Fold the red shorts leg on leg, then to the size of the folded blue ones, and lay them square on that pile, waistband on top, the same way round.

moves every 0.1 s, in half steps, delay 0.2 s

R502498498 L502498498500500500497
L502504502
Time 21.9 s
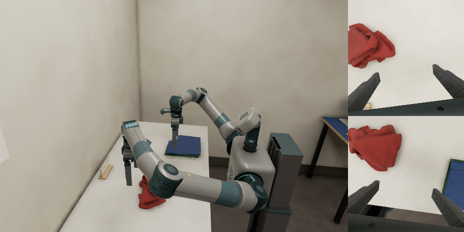C525 R507696577500600500511500599128e552643647 L453695488500600500488500401128e495640415

L503514510500496500494
L504528520500494500500
L503540528500492500493
L503552534500490500500
L502560540500488500491
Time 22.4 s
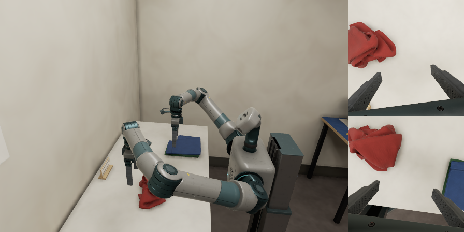C525 R507696576500600500512500599128e552643647 L453699491500600500491500400112e494641417

L502568546500486500500
L503574550500486502491
L503578554502486502500e478532544
L505584556502484502491
L503584558502484500500
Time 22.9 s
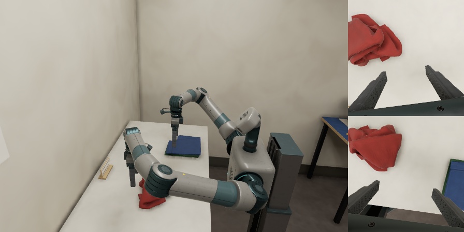C525 R507696577500600500512500599128e552643647 L453713500500600500500500400094e490647423

L503586558500484500491
L503584558500484500500
L503582556500484502493
L503578554502484502500
L503574550502486502494
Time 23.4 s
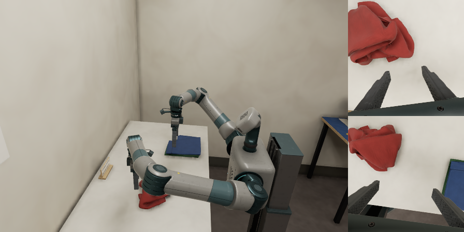C525 R507696577500600500512500599128e552643647 L453728511500600500510499401069e487653432

L502568546502486500500
L504562542500488500497
L503552536500490500500e494528543
L503542528500492502500
L502528520
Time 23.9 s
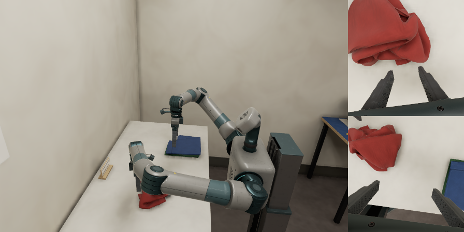C525 R507696577500600500512500599128e552643647 L453743521500600500520500402060e484662441

hold
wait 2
L502498498
hold
hold
L504496496
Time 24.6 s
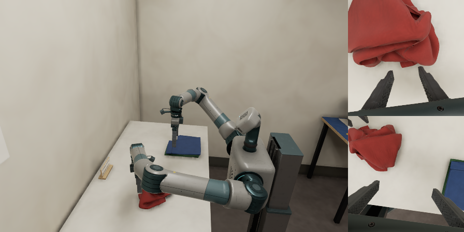C525 R507696577500600500512500599128e552643647 L453748525500600500523500403060e483664446

hold
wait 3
L500506498500498500500
L498514498500498500496
L498524498
L496530500500498500496
